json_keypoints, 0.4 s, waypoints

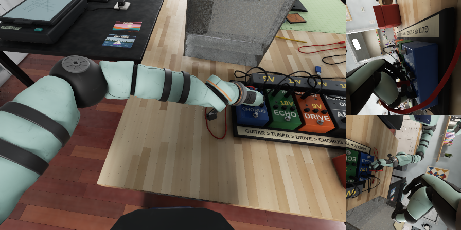R 498 -422 300, 73 23 -64, -30 96 0, 14, tips 14 21 91, 14 58 92, 5 37 62. L 516 -265 76, 72 -36 -60, 38 92 -9, 0, tips 12 -31 90, 15 -49 94, 6 -38 53. Base. Head -1 44. Camera 191 -4 473, 54 -2 -84, -2 -100 0
{"right": {"points": [410.5, -449.0, 377.6, 503.3, -438.0, 300.4, 493.3, -405.5, 300.5], "thumb": [14.5, 20.8, 90.6], "index": [14.1, 57.7, 91.7], "middle": [5.4, 37.0, 62.1]}, "left": {"points": [430.5, -222.0, 148.3, 520.1, -255.7, 75.3, 512.4, -274.2, 77.1], "thumb": [11.9, -31.0, 89.8], "index": [14.9, -49.3, 93.9], "middle": [5.7, -38.0, 52.5]}, "base": [0.0, 0.0, 0.000], "head": [-0.024, 0.769]}

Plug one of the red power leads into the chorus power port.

{"right": {"points": [411.5, -449.2, 377.1, 504.4, -438.4, 299.8, 494.3, -405.7, 299.8], "thumb": [14.4, 21.0, 90.6], "index": [13.9, 57.6, 91.7], "middle": [5.4, 37.2, 61.3]}, "left": {"points": [432.2, -223.3, 163.6, 521.8, -256.9, 90.4, 514.2, -275.3, 92.2], "thumb": [16.4, -44.4, 83.0], "index": [18.5, -31.7, 82.8], "middle": [5.7, -38.0, 52.0]}}
